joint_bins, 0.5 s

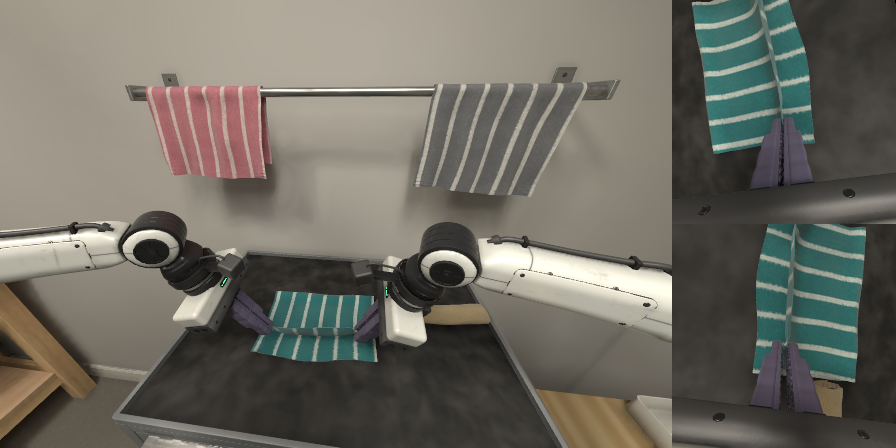R joints 91 23 -89 105 84 -68 -18, 449 49 1006, 17 38 -91, 96 15 24, 7. L joints 122 75 -122 128 95 -61 -34, 413 241 1005, 27 -31 -91, -96 -15 -23, 2. Torso joints 401. Base. Head 15 28. Camera 158 24 1399, 85 23 -47, 26 -97 0

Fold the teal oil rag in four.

121 132 123 136 122 131 133 11 119 130 124 137 119 134 136 6 128 128 128 128 128 128
